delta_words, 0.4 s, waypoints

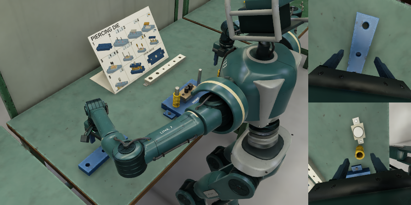R 339 914 1255, 0 100 0, 75 0 -66, 64. L -205 961 782, 0 100 0, -79 0 61, 92. Base. Camera 1834, 0 68 73, 100 0 0

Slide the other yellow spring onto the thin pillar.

R down 49 away 1 tipaway 0 L right 0 tipaway 0 B500500500
